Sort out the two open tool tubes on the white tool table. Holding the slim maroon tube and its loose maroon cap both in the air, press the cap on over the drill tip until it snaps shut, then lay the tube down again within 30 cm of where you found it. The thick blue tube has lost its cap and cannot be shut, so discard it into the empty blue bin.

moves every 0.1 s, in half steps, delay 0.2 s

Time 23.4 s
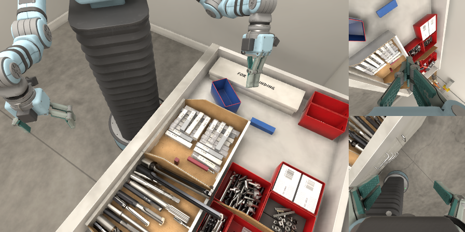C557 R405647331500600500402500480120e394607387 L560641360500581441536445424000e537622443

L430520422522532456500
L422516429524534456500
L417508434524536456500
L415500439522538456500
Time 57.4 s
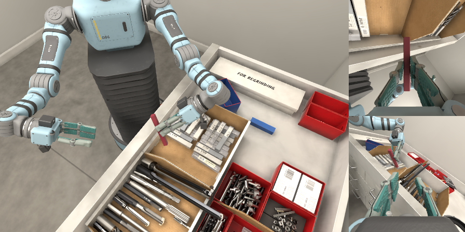C557 R430657326595530494507460409042e375662386 L489674343425563479484453413015e512652410

L521540482499500440500
L518538484499502440500
L516538485499502440500
L513536489499502442500
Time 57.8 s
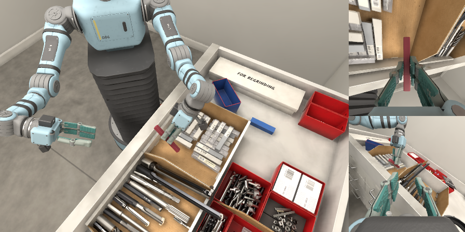C557 R430657326595530494506460409042e375663386 L495685339464591480463466413015e502650407

L508536494501504443500
L501538496502506445500
L494540501503508451500
L490538506503508460500
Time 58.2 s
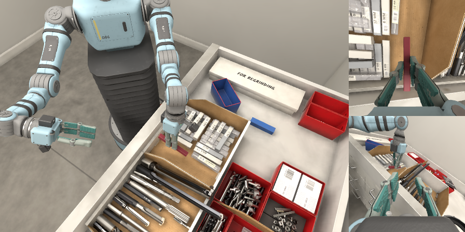C557 R430657326595530494506460409042e375663386 L497693337503598481451485414015e490654405

L490536506502506472500
L493532504502504484500
L497530503502502492500
L498528501
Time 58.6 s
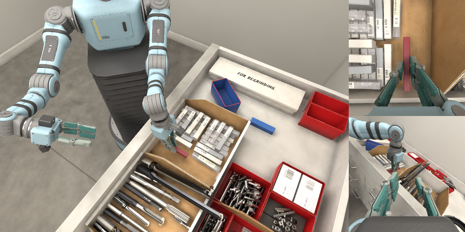C557 R430657326595530494506460409042e375663386 L496700338524596483445499416015e481660406

L498528501
L500524502
L500518502
L500510500
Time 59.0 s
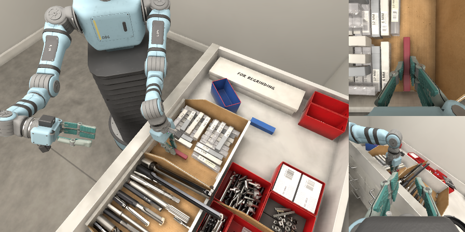C557 R430657326595530494506460409042e375663386 L496706339525595483445500417015e481663407

hold
hold
hold
hold
L500500500500500500500
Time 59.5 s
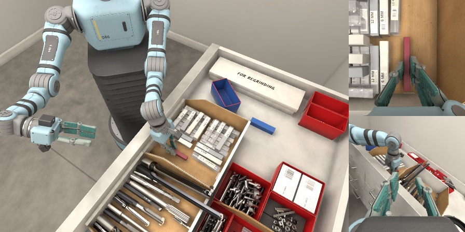C557 R430657327595530494506459409042e375663386 L496706339526595483445500416015e480664407

hold
hold
hold
L500500500500500500511
hold
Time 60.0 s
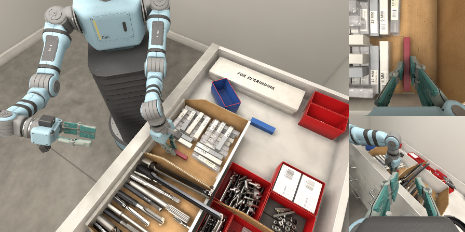C557 R430657326595530494506460409042e375663386 L496706338527595483445500416015e480664407

hold
hold
hold
L500484500501500502500
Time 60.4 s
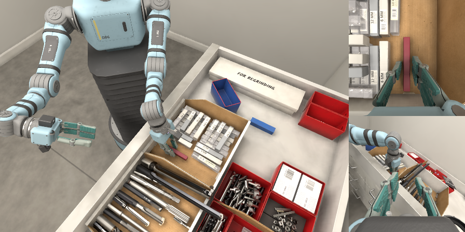C557 R430657326595530494506460409042e375663386 L496707338527595483445500416026e480664407

L502464500
L522448503499500504500
L549440503496500507500
L575444505494496507500
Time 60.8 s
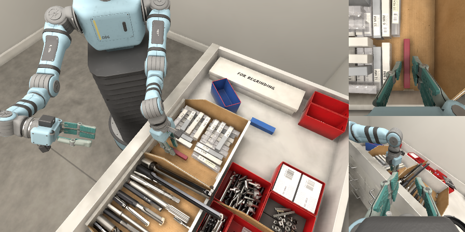C557 R430657326595529494506460409042e375663386 L497700339525595483445499416026e482661406

L594448509493492504500
L600452513494488501500
L601454517494488499500
L600456521493488496500
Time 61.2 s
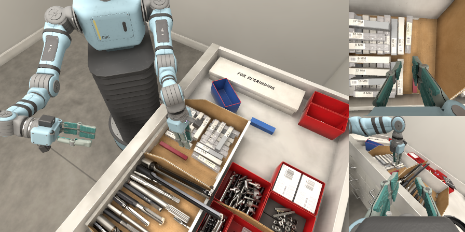C557 R430657326595530494506460409042e375663386 L513690340522595479448493415026e491659406

L598458527493488494511
L598462531495488495500
L601464534495490495500
L600468537495490495500
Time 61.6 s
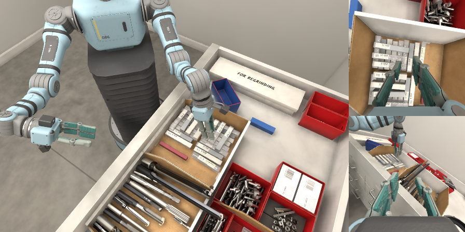C557 R430657326595529494506460409042e375663386 L537679346526594476457490410038e507656409

L597470541496490493500
L598476545496492491500
L597482549496496491500
L595494551498498491500
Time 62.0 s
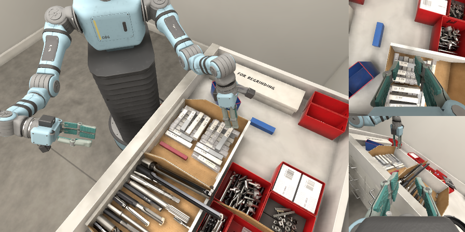C557 R430657326595530494506460409042e375663386 L555674354531592475462488408037e516655413

L597506553500502490500
L588530547505508489500
L581552541509514490500
L559568530510516492500
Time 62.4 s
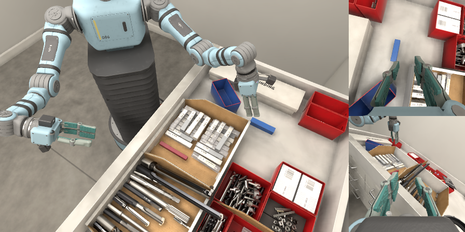C557 R430657327595530494506459409042e375663386 L578675366537589474459491409037e531657423

L537576519510518492500
L519566508507516496500
L508550502505512497500
L500528500502508499500
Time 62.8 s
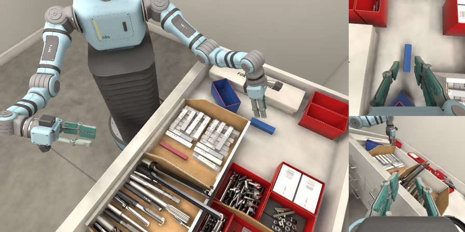C557 R430657326595530494506460409042e375663386 L588690371537590476448499415037e535664429

hold
hold
L500500500
hold
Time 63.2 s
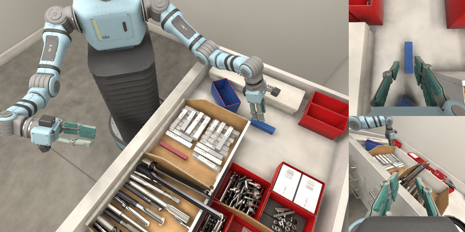C557 R430657326595530494506460409042e375663386 L588693371537590475445500416037e535665430

hold
L498512500
L497528497502500500500
L499536496
L499536496
L500532498
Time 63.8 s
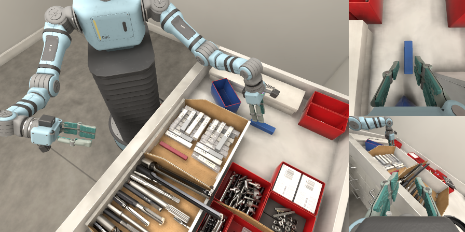C557 R430657327595530494506459409042e375663386 L587697370537590476445500416037e534667430

L500528498
L502526499
L502526499
L500516498
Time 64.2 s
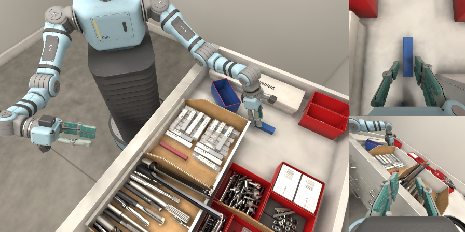C557 R430657326595530494506460409042e375663386 L588704370537590476445501416037e533669431

L500506500
hold
L500500500500500500482
hold
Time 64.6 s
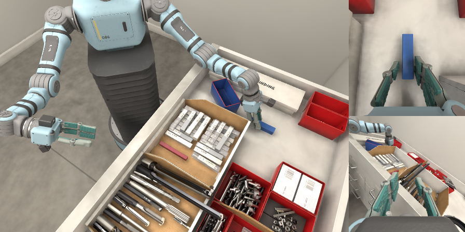C557 R430657326595530494506460409042e375663386 L588707369537590476445500417037e533670431

hold
hold
hold
hold
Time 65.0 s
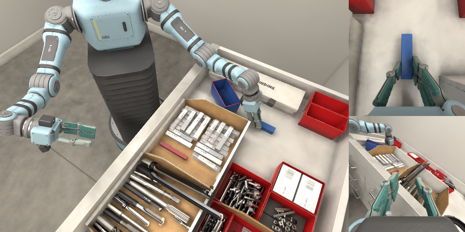C557 R430657326595530494506460409042e375663386 L588707369537590476445500416026e533669431

L498478501500500500492
L497452505498502501500
L492430519492510506500
L488420536488518509500
L478420559488528507500
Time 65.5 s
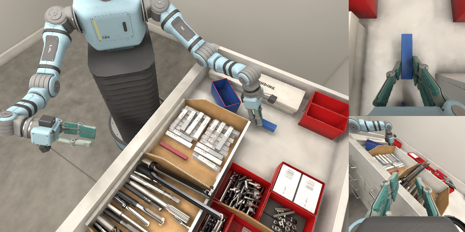C557 R430657326595530494507460409042e375663386 L587698371535590473443498418025e535669433

L468430577495536505500
L454448582503540503500
L440462583510542500500
L426474579514544501500
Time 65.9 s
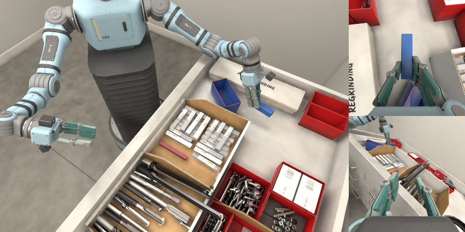C557 R430657327595529494507459409042e375662386 L580684385526588461425493434025e547669452

L417482575518544502500
L421490568521538505500
L434496557519532506500
L449498544515524507500
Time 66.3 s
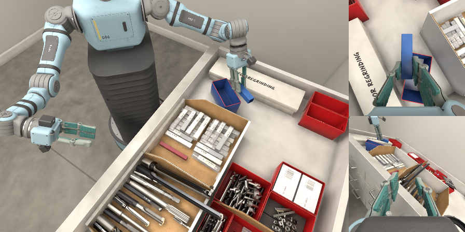C557 R430657327595529494507460409042e375662386 L565679399518591463410500456025e553665466

L464498531511516507500
L482500516507510504500
L492500506
hold
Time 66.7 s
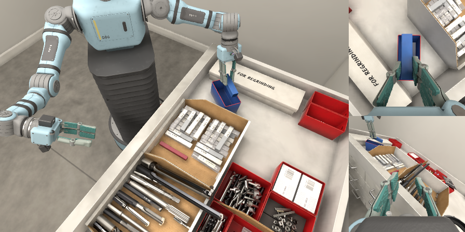C557 R430657327595530494507460409042e375663386 L556679406510595469405500470025e555659473

hold
L500516500502500500500
L500532500504500501500
L500540500506500501500
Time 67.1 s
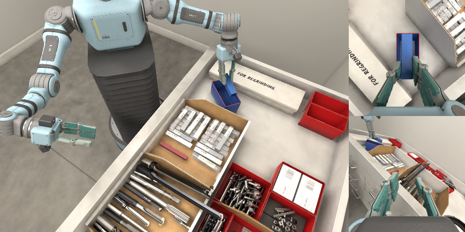C557 R430657326595530494506460409042e375663386 L555680407509595471404500471025e555659473

L498540501506500501500
L498540501506500501500
L498540500504500501500
L500540500504500501500
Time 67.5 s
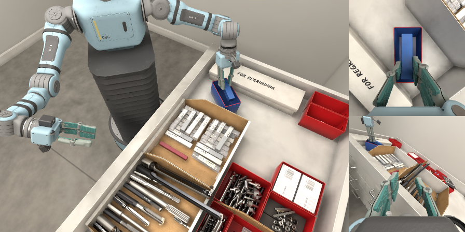C557 R430657326595530494506460409042e375663386 L555689407508596475404500471025e554663474

L500540500506500501500
L498536500
L498528501504500501510
L500514502502500500506
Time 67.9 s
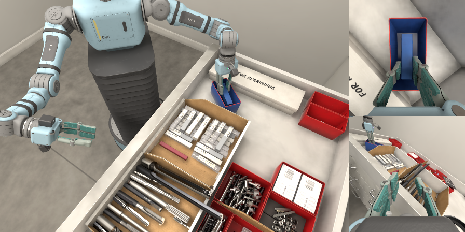C557 R430657326595530494506459409042e375663386 L555697407506597478404500471025e553667473

hold
hold
hold
hold
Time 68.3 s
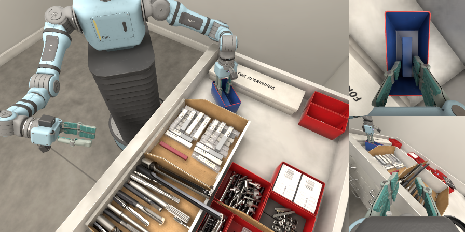C557 R430657326595530494506460409042e375663386 L555700407506598479404500471032e552669473

L498480500496500499500
L500456498494500499500
L500436498490500498500
L503422497487500495529
L511412486480500487500
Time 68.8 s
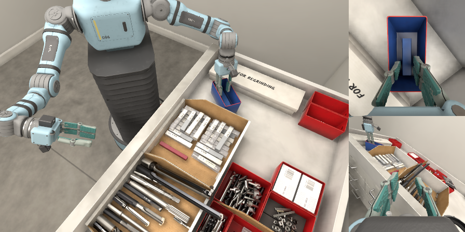C557 R430657326595530494506460409042e375663386 L555696407507597477404500471032e553666474

L522410476475500482500
L527420471476500480500
L527434473478500479500
L519452478483500484500
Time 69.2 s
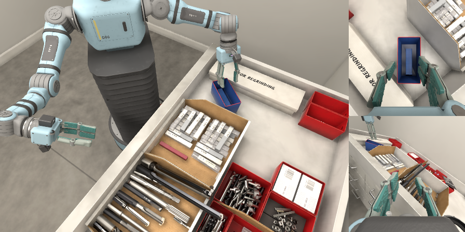C557 R430657327595530494506459409042e375663386 L558675404517591462405506471061e555658473

L514466485489500487500
L508482492492500492500
hold
L500498500
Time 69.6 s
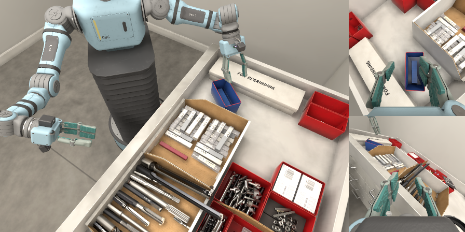C557 R430657326595530494506460409042e375663386 L562666400526584453406513470061e555657471

hold
hold
hold
hold
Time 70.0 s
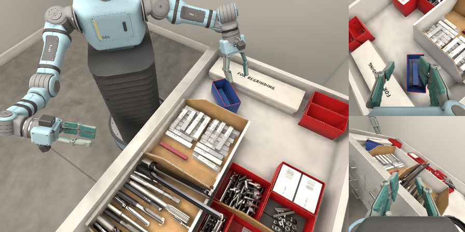C557 R430657327595530494506459409042e375663386 L562666399527584452406513470061e555657472

hold
hold
hold
hold
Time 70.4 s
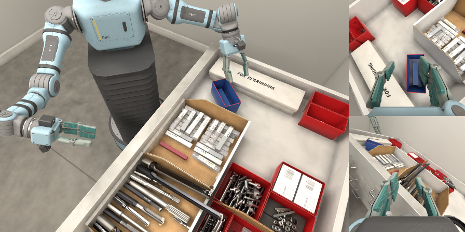C557 R430657326595530494506460409042e375663386 L562666399527584452406513470061e555657472

hold
hold
hold
hold
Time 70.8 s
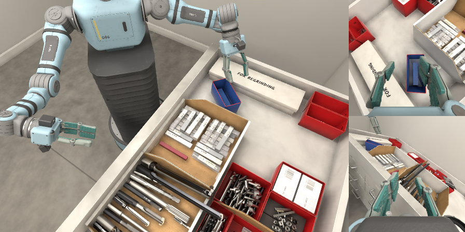C557 R430657326595530494506460409042e375663386 L562666399527584452406513470061e555657472

done
